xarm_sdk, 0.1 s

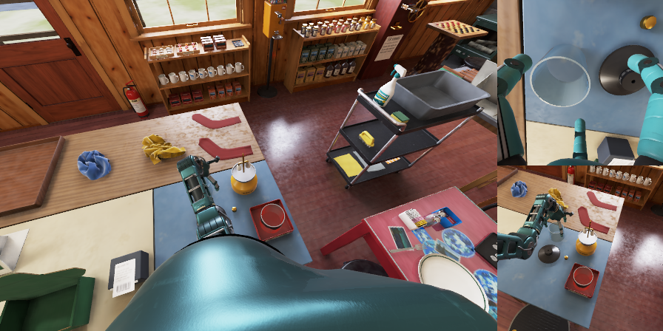R 588 49 948, -1 0 -100, -96 26 1, 133, tips 0 -75 153, 65 37 152, -65 37 153. Camera 99 -22 1710, 55 -18 -81, -31 -95 0
arm.set_servo_cartesian([587.7, 48.6, 947.8, 179.5, -0.3, -105.3])
arm.set_gripper_position(767)
arm.move_thumb(0.0, -75.2, 152.5)
arm.move_index(64.8, 37.4, 152.4)
arm.move_middle(-64.7, 37.4, 152.6)

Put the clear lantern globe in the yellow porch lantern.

arm.set_servo_cartesian([608.2, 71.0, 945.4, 180.0, 0.2, -102.6])
arm.set_gripper_position(765)
arm.move_thumb(0.0, -74.8, 152.5)
arm.move_index(65.3, 37.3, 152.3)
arm.move_middle(-64.7, 37.6, 152.6)
